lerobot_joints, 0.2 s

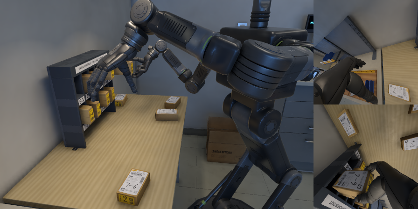R joints -2 34 55 114 62 -92 155, 377 -559 1110, 100 7 -1, -1 0 -100, 73, tips 15 3 125, 23 92 126, 7 92 125, -10 43 56, -22 42 51. L joints 96 27 -74 87 -118 89 -123, 566 93 1203, 0 0 -100, -100 0 0, 96, tips 15 12 123, 21 -106 124, 4 -106 125, -13 -107 122, -28 -104 102. Torso joints 384. Base. Camera 641 686 1412, -30 -87 -40, -94 33 -3
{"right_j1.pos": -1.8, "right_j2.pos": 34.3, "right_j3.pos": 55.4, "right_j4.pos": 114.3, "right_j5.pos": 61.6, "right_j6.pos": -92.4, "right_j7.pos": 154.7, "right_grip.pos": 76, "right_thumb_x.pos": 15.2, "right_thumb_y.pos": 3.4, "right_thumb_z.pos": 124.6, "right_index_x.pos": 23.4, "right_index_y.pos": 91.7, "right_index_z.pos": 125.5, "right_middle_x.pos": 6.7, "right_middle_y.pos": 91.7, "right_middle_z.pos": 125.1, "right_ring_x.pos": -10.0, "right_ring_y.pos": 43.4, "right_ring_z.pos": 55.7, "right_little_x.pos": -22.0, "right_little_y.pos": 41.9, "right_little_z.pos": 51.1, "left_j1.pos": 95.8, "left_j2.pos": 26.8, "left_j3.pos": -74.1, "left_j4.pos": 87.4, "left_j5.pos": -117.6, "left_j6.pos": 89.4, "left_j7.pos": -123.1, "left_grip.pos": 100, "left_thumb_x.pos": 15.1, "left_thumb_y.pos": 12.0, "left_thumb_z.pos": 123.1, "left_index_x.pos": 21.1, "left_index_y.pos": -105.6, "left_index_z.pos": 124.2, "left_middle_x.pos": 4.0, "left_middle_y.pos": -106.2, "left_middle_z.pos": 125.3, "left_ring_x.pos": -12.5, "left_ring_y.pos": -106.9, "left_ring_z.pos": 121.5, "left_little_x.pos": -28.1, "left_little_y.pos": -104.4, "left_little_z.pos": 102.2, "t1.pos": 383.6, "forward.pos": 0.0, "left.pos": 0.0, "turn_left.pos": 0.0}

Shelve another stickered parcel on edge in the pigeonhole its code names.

{"right_j1.pos": 1.7, "right_j2.pos": 36.8, "right_j3.pos": 51.3, "right_j4.pos": 108.6, "right_j5.pos": 59.9, "right_j6.pos": -89.7, "right_j7.pos": 153.8, "right_grip.pos": 61, "right_thumb_x.pos": 14.9, "right_thumb_y.pos": 24.4, "right_thumb_z.pos": 123.7, "right_index_x.pos": 22.7, "right_index_y.pos": 80.3, "right_index_z.pos": 125.8, "right_middle_x.pos": 6.1, "right_middle_y.pos": 80.1, "right_middle_z.pos": 124.3, "right_ring_x.pos": -10.1, "right_ring_y.pos": 43.7, "right_ring_z.pos": 55.5, "right_little_x.pos": -21.6, "right_little_y.pos": 41.9, "right_little_z.pos": 51.2, "left_j1.pos": 95.8, "left_j2.pos": 26.8, "left_j3.pos": -74.1, "left_j4.pos": 87.5, "left_j5.pos": -117.6, "left_j6.pos": 89.4, "left_j7.pos": -123.1, "left_grip.pos": 100, "left_thumb_x.pos": 15.0, "left_thumb_y.pos": 12.0, "left_thumb_z.pos": 123.1, "left_index_x.pos": 21.1, "left_index_y.pos": -105.6, "left_index_z.pos": 124.2, "left_middle_x.pos": 4.0, "left_middle_y.pos": -106.2, "left_middle_z.pos": 125.3, "left_ring_x.pos": -12.6, "left_ring_y.pos": -106.9, "left_ring_z.pos": 121.5, "left_little_x.pos": -28.2, "left_little_y.pos": -104.4, "left_little_z.pos": 102.2, "t1.pos": 383.6, "forward.pos": 0.0, "left.pos": 0.2, "turn_left.pos": 0.0}
